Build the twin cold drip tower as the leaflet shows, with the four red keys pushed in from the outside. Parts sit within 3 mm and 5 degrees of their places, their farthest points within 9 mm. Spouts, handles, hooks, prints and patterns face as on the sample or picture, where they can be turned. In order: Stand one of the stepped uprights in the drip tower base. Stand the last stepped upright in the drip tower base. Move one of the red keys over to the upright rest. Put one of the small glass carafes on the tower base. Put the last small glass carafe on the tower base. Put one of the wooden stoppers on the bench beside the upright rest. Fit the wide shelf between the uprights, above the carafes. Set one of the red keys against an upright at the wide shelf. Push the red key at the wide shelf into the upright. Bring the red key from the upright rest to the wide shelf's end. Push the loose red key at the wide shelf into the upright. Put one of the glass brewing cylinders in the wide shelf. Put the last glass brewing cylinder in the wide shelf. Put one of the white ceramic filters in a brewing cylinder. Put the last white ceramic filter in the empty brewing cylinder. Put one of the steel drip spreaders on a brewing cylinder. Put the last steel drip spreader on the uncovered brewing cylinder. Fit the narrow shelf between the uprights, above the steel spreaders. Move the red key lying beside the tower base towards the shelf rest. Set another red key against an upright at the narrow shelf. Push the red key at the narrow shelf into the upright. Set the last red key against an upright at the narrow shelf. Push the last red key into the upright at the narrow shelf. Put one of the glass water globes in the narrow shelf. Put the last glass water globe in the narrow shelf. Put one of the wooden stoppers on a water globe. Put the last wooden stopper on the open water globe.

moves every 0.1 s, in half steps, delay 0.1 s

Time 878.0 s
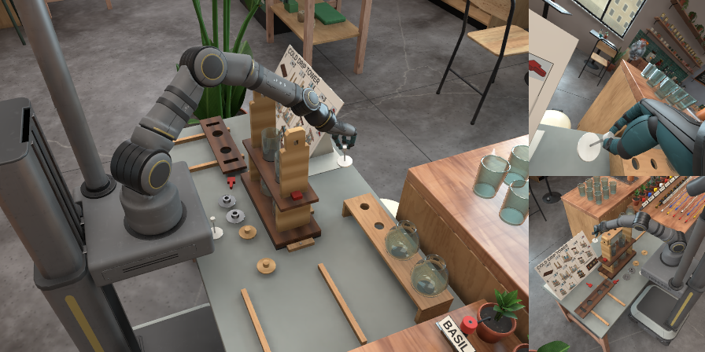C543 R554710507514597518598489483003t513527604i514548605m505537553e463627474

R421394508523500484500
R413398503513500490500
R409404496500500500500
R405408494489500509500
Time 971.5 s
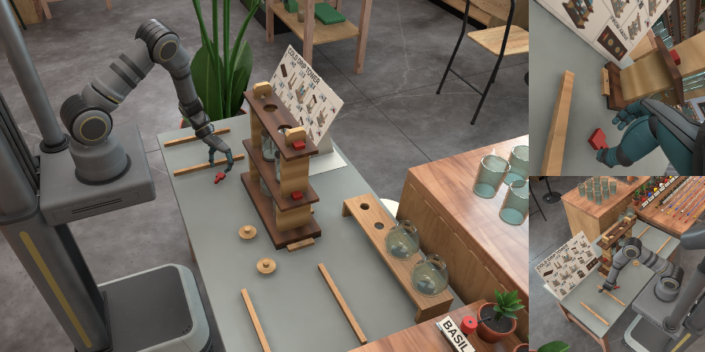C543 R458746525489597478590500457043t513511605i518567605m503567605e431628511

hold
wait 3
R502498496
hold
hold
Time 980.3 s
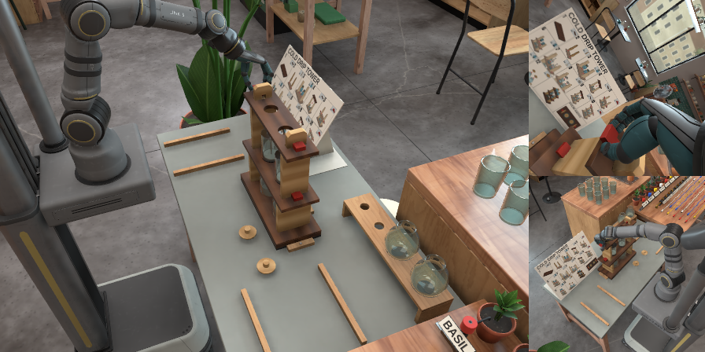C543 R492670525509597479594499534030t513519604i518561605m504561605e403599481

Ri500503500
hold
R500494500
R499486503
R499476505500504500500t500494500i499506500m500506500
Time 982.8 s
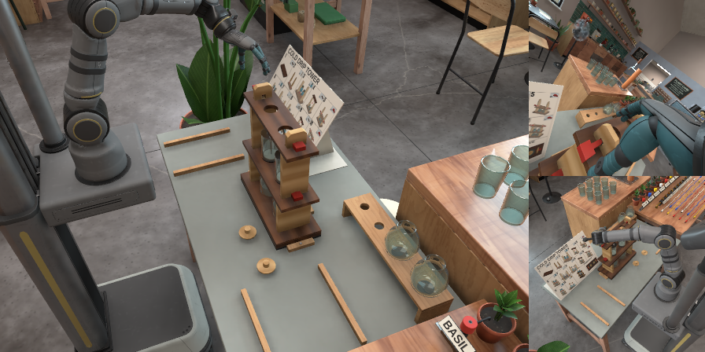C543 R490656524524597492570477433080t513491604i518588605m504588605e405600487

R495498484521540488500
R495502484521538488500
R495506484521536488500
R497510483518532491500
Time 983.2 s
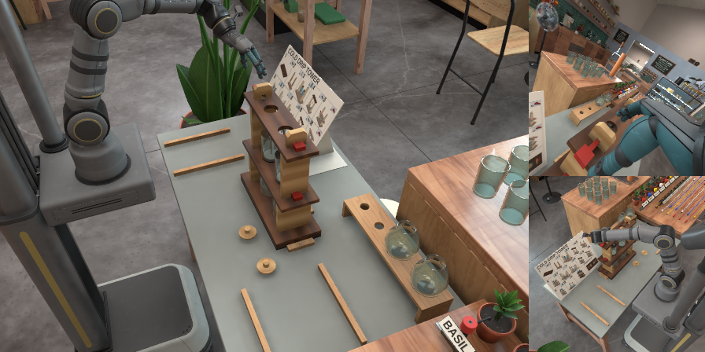C543 R489655521532595498548483414080t513491604i518588605m504588605e406601488

R499516482516526492500
R503524486511518496500
R509534492e517506497
R515542498
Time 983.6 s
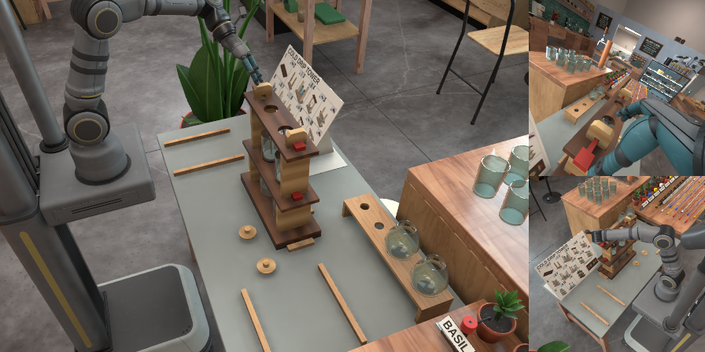C543 R489657519536593502535488407080t513491604i518588605m504588605e407601487

R518546499
R518544499
R515538498
R512526500t500508501i500494501m500495500
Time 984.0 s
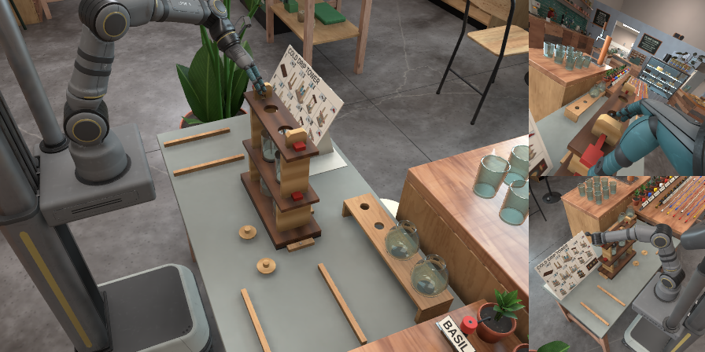C543 R492666519536593502533489406080t513491604i518588605m504588605e412603488

R505514501
Rt500507500i500494500m500495500
R499500503t500501500i500496500m500495500
Rt500505501i500499500m500499500
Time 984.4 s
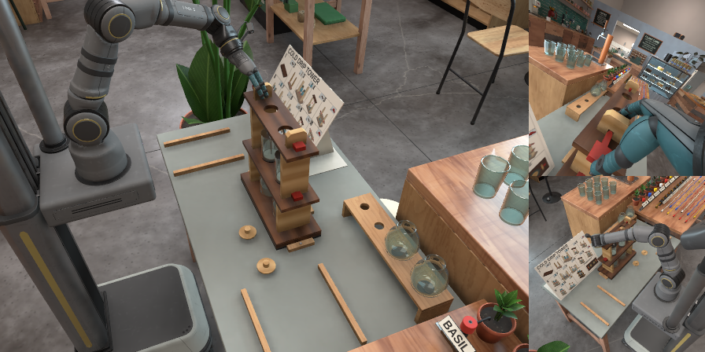C543 R493668519536593502534489406071t513498604i518581606m504582605e413603489

R499500503t500518501i500492501m500495500
Rt501532498i500482501m500490500
Rt502533496i500480500m500488500
R502500499t501523497i499483499
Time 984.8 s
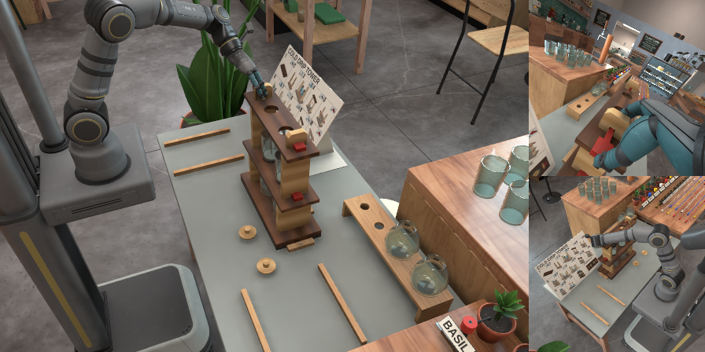C543 R493668520536593502534489406056t513507605i518576606m504577605e413603489

R502502499t502532492i499476497m500490499
Rt503537489i499473495m500488498
Rt504541484i500468492m500483496
Rt504538483i500467489m500481495
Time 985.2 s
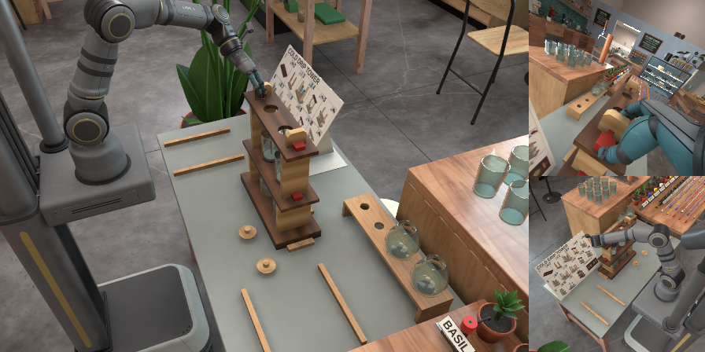C543 R493668520536593502534489406040t513517605i517569606m504570605e413603489

Rt504537483i499467489m500481495
Rm500483496
Rt505537482i498472490
Rm500486496
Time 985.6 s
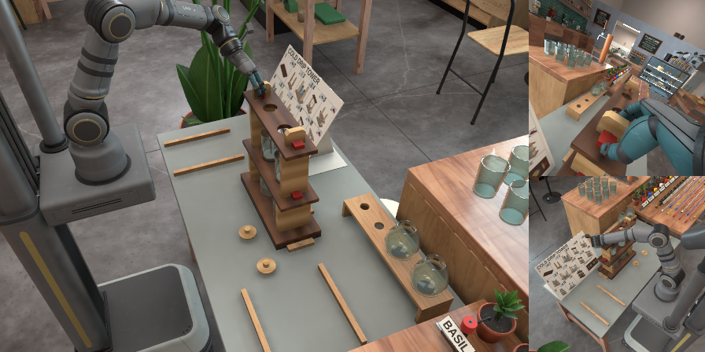C543 R493669519536593502533489406032t512519604i517564605m503564604e413604489

hold
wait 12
Rm501486496
hold
hold
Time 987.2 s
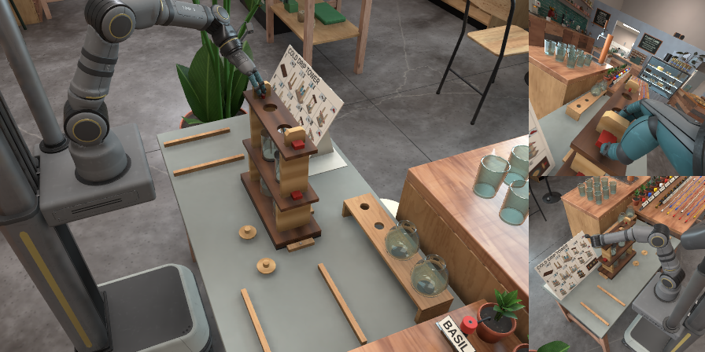C543 R493669520536593502533489406032t513519604i519564605m504564604e413604489

hold
hold
hold
hold
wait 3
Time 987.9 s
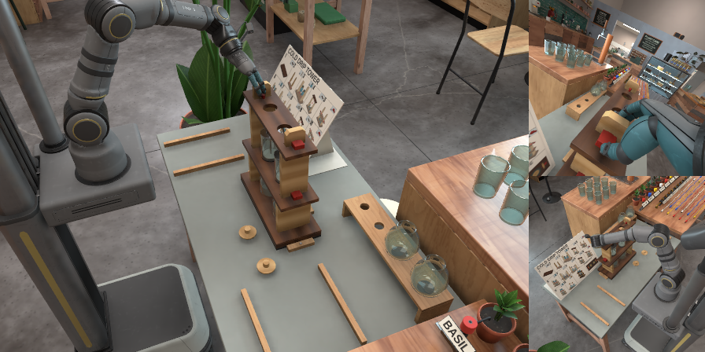C543 R492669520536593502533489406032t513519604i519564605m504564604e413604489

hold
Rt505538482
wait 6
Rt506538481
hold
hold
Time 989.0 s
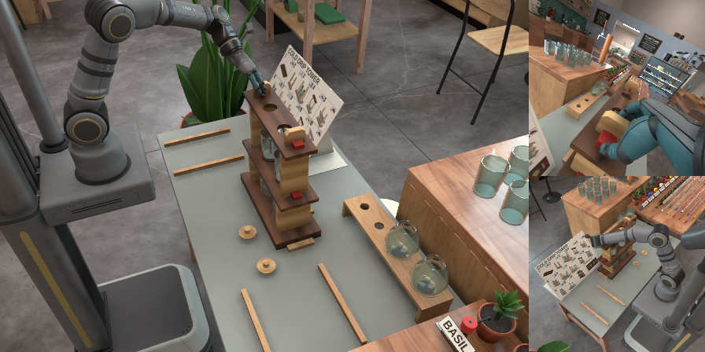C543 R492669520536593502533489406032t513519604i519564605m505564604e413604489

Rt505538482
hold
hold
hold
hold
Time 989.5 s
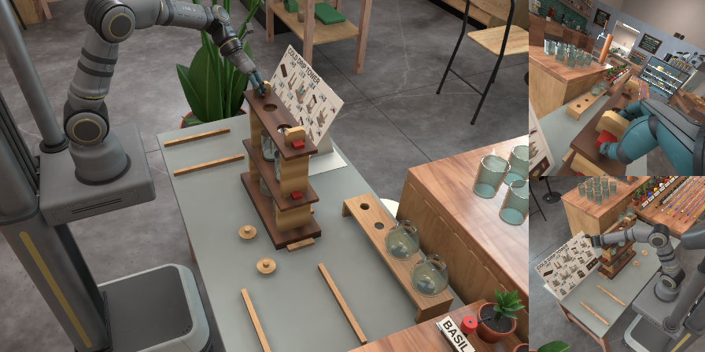C543 R492669520536593502533489406032t514519604i519564605m505564604e413604489

hold
hold
hold
hold
hold
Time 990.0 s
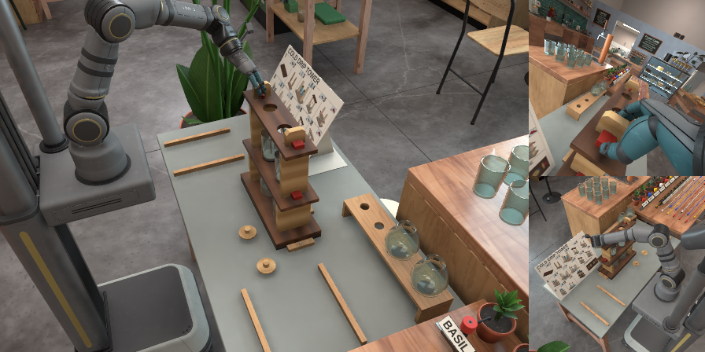C543 R492669520536593502533489406032t514519604i519563605m505564604e413604489

R503498498499500498500
R502498496i498472490
R502498496497502499500
R502498496497500499500i497472490
R502498496496500498500
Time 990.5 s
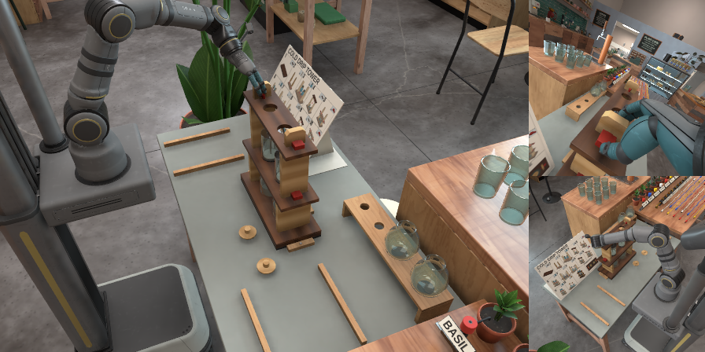C543 R493669519536593501533488406032t514519604i520563605m505564604e413604489

R502498496496500498500
R501500495t506538482i501473491
R501500495496502500500
R501500495495502499500
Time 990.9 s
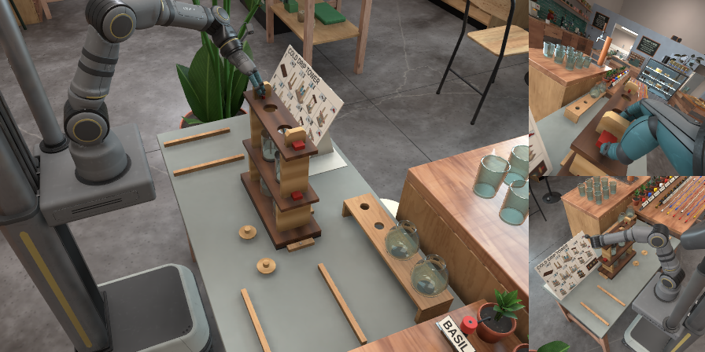C543 R493669519537593499533486407032t513519604i516564605m504564604e413604489

Ri499472491
hold
Ri498472490
Rt504538482
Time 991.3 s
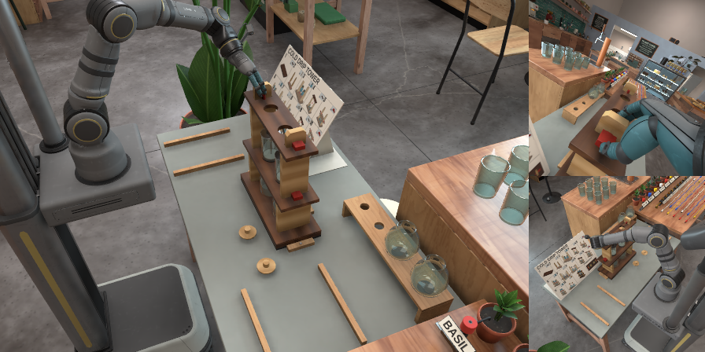C543 R493669518537593498532485407032t514519604i519564605m505564605e414604490

hold
R502500499500500500500
hold
R501500497
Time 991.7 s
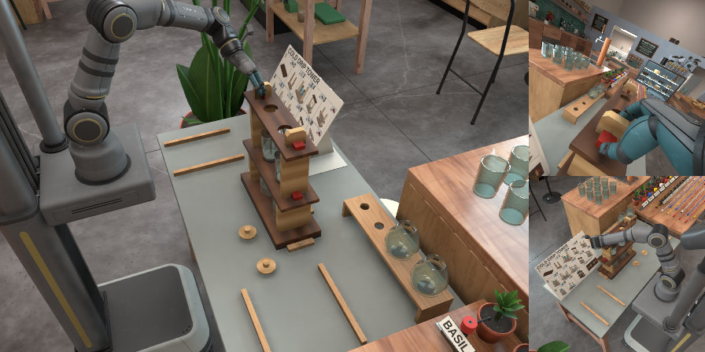C543 R493669519537593498533485407032t514519604i517564605m504564605e414604490

R501500497497502499500
hold
R501502497
R501506497
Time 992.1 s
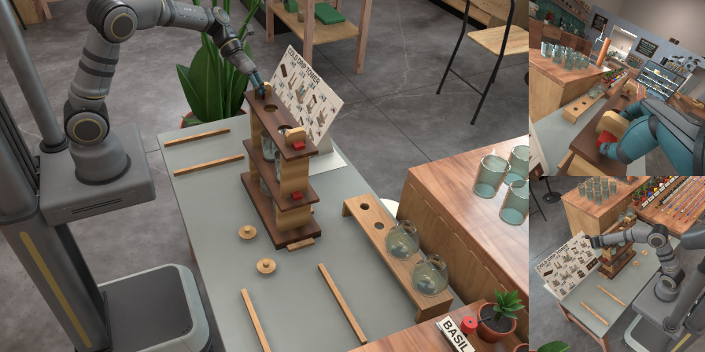C543 R493669518537593497532484407032t514519604i517564605m504564605e414604490

R501510497
R502514499
R502516499
hold
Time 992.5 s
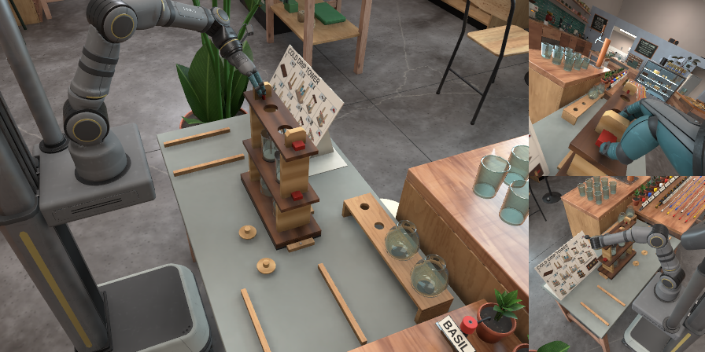C543 R493669518538592497532484407032t514519604i517564605m504564605e414604490

R503512498
R503506498t504538481i500473491
R503504498
R503502498
hold
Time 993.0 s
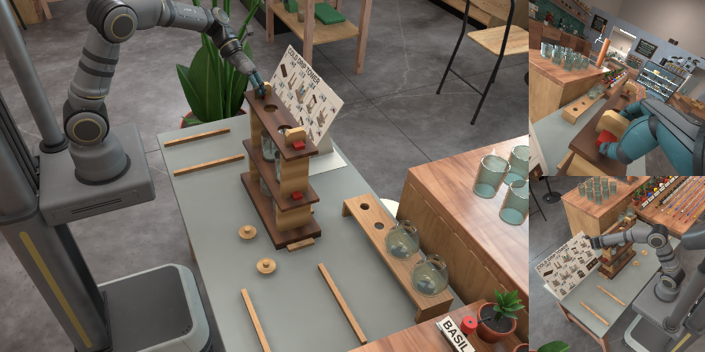C543 R493669518538593497532484407032t514519604i519564605m505564605e414604490

hold
hold
hold
hold
hold
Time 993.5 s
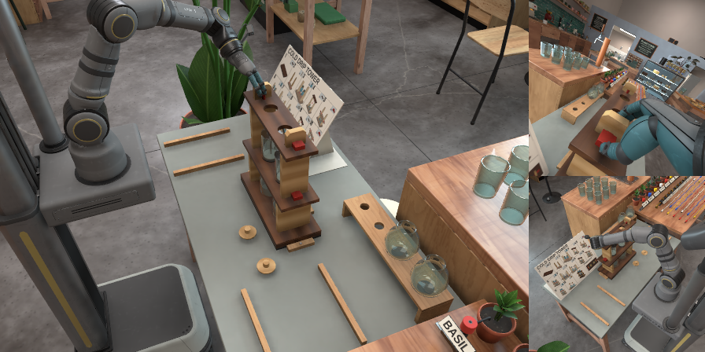C543 R493669518537593497532484407032t514519604i519564605m505564605e414604490

hold
hold
hold
hold
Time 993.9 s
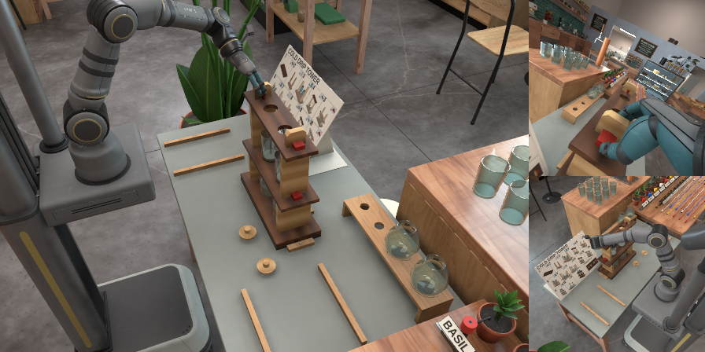C543 R493669518537593497532484406032t514519604i519564605m505564605e414604490

hold
hold
hold
hold
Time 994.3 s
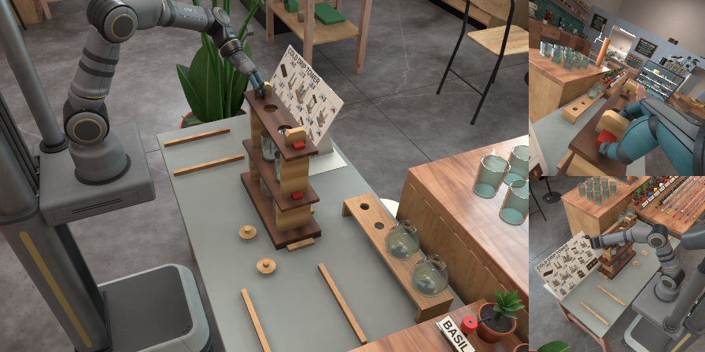C543 R493669518537593497532484406032t514519604i519564605m505564605e414604490

hold
hold
hold
hold
hold
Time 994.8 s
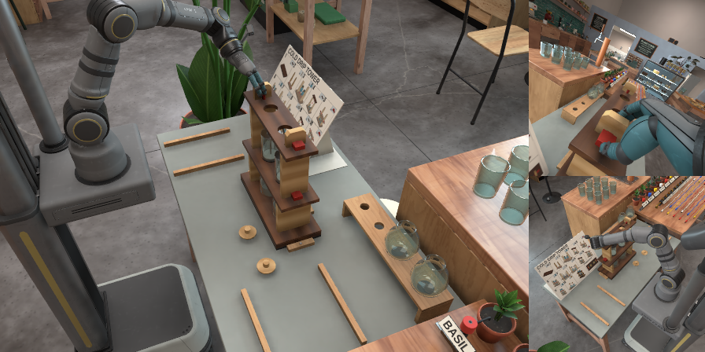C543 R493669518537593497532484406032t514519604i519564605m505564605e414604490

hold
hold
R502500499500500500500
hold
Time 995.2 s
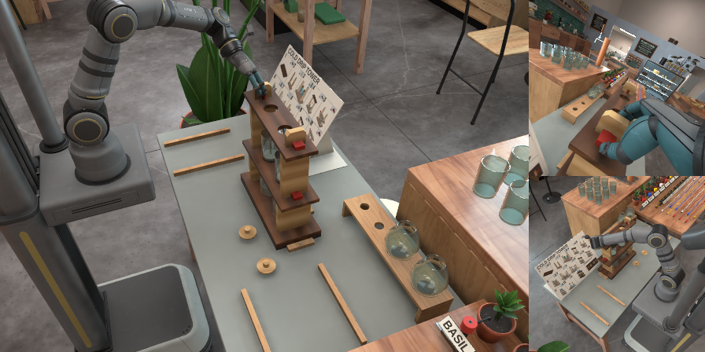C543 R493669518537593497532484406032t514519604i519564605m505564605e414604490

hold
Rt505538482
R502500499500500500500
hold
hold
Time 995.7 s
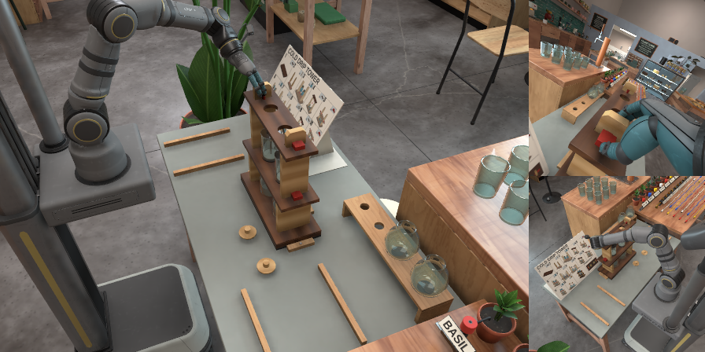C543 R493669518537593497532485406032t514519604i519564605m505564605e414604490

hold
Rt504532487i498478493m500489497
Rt501513497i499491498m500496499
Rt500499500i500501500m500501500
Rt500499500m500501500
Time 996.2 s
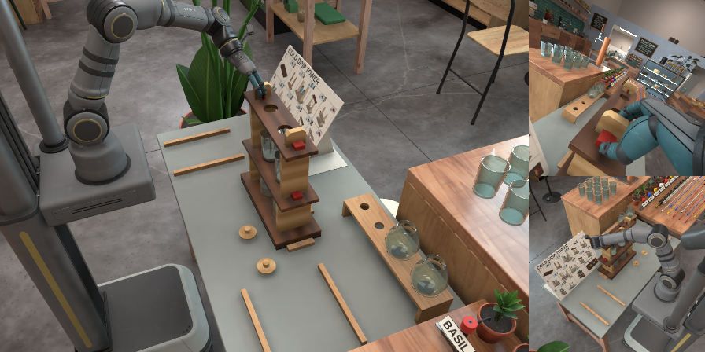C543 R493669518537593497532485406032t514519604i519564605m505564605e414604490

Rt500499500i501502500m500502500
Rt500499500i500502500m500502500
Rt500495499i500505500m500505500
Rt500488499i499508500m499508500
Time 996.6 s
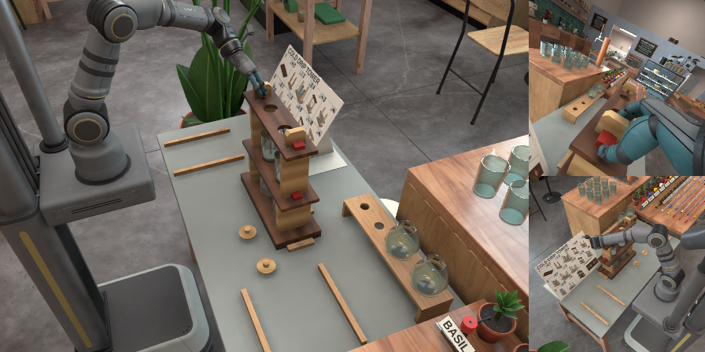C543 R493669518537593497532484406038t514516604i519567605m505567605e414604490

Rt499491500i499505500m499506500
Rt499495501i499501500m499502501
Rt499500501i499498500m499498501
R499494498
R496488498499500498500m500498500
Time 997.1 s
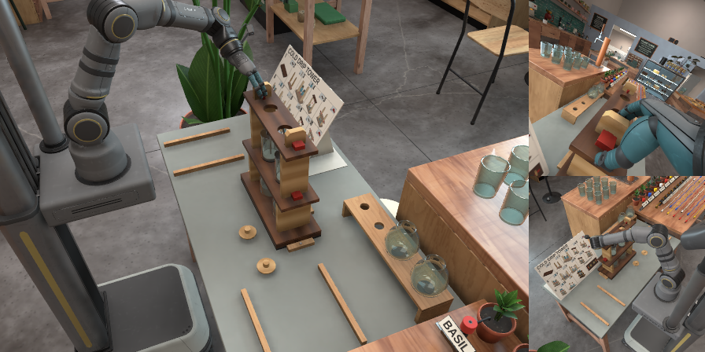C543 R493669518537593497532484406053t513507605i518572605m504572606e414604490

R491472496t500501500
R485458498
R480440498
R480430498
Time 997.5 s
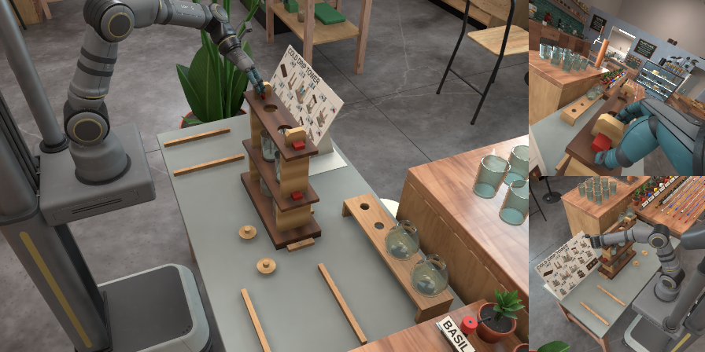C543 R492665518538592497532484407050t513508605i518571605m504571606e412603489

R487428498
R495432499
R502448499
R502462499
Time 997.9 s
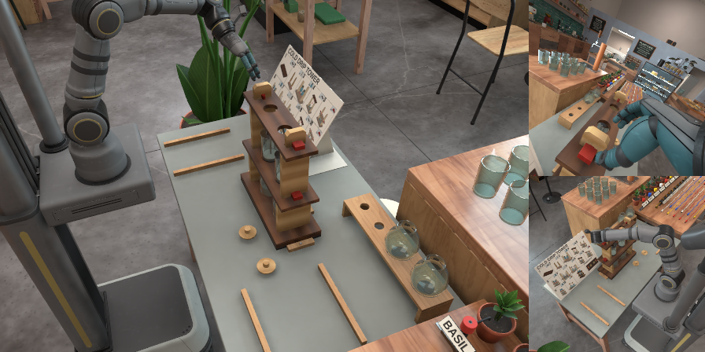C543 R489652518538592497532484407050t513508605i518571605m504571606e407601487

R502480499
hold
hold
hold
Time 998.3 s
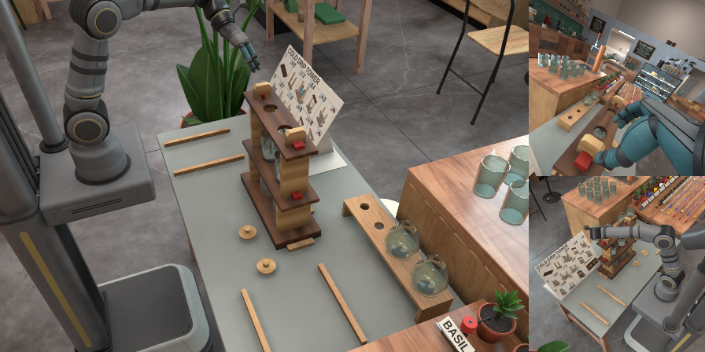C543 R489649518538592497532484407050t513508605i518571605m504571606e406601487

hold
B501495500
B503485500
B505471501
B507459501
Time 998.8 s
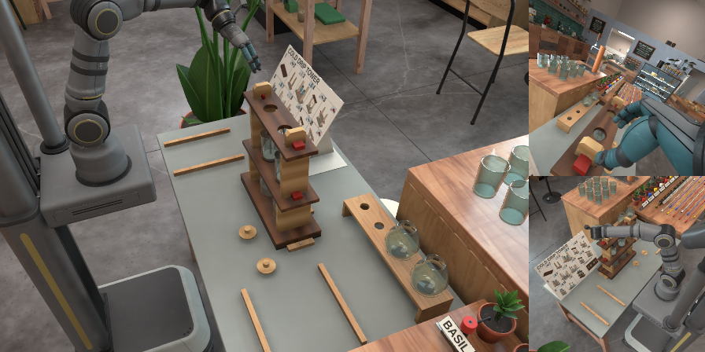C543 R491649514538592496532483407050t513508605i518571605m504571606e409601483

B508449501
B510442501
B511436501
B512432501
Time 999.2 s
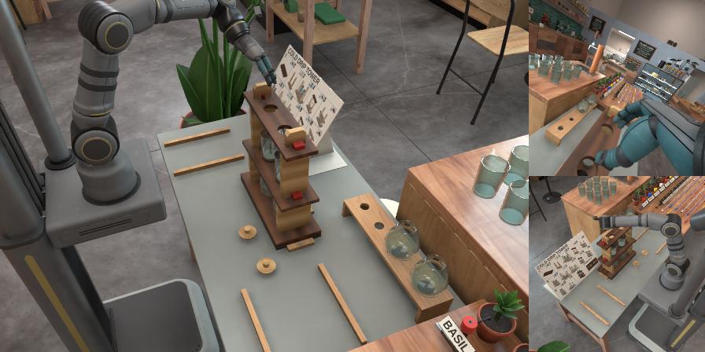C543 R503649494538592497532484407050t513508605i518571605m504571606e420601463

B512430501
B512432501
B511436501
B510443501
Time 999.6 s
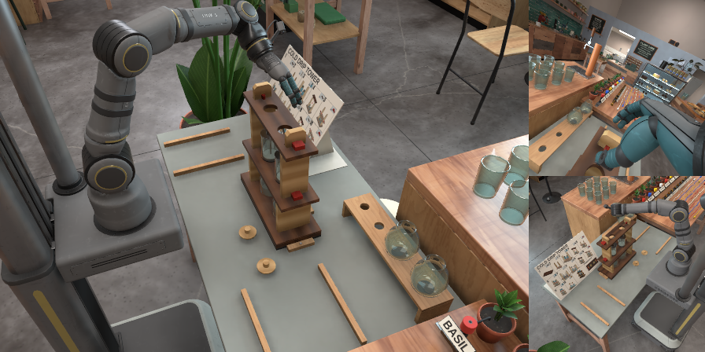C543 R515649473538592497532484407050t513508605i518571605m504571606e431601445

B508451501
B506461500
B504473500
B503486500
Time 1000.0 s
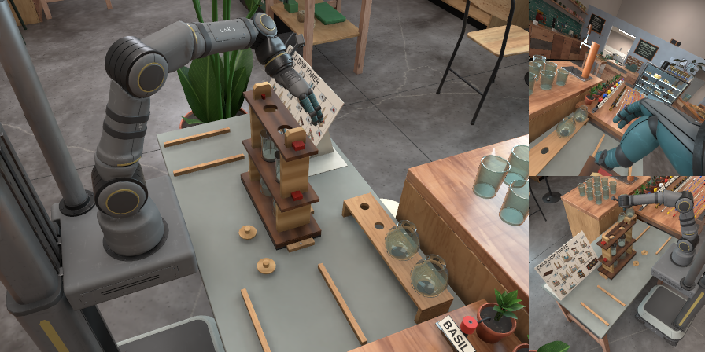C543 R525649456538593497532484407050t513508605i518571605m504571606e441601427

hold
hold
hold
hold
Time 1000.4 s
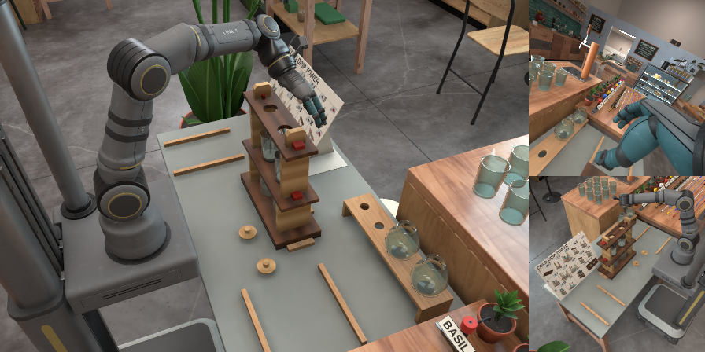C543 R526649455538592497532484407050t513508605i518571605m504571606e443601424

hold
hold
R502498499t500499500i500501500m500501500
R503490498500498500500t500494500i500506500m500507500
R510480494499494503500t500492500i500508500m500508500
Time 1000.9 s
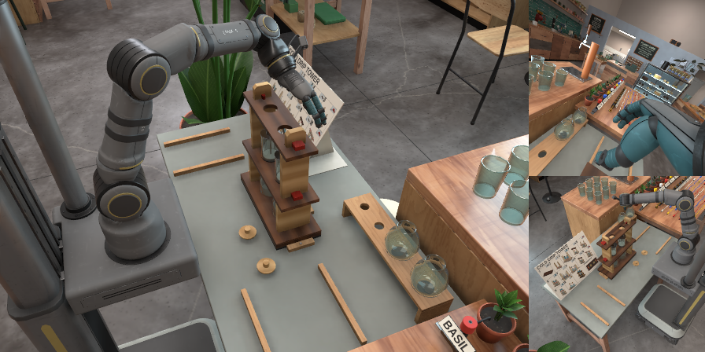C543 R526649455538592497532484407051t513507605i518571605m504571606e443601424

R531476486499486505500
R556482473496478509500
R582508462494468510500
R599536455494462513500m500501500
